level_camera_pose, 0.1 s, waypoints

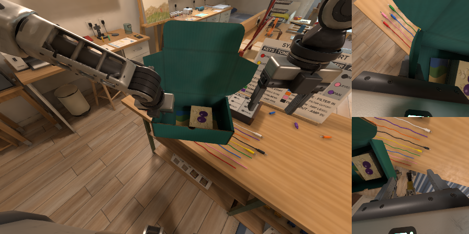R 249 237 247, 0 100 0, 99 0 -14, 85. L -56 348 342, 6 88 48, 99 0 -13, 9. Base. Head 8 48. Camera 516, 0 74 67, 100 0 0
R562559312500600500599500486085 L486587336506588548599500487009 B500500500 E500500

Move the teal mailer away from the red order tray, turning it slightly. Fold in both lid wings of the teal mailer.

L486587335507588548599499487000 B511499351 E498500
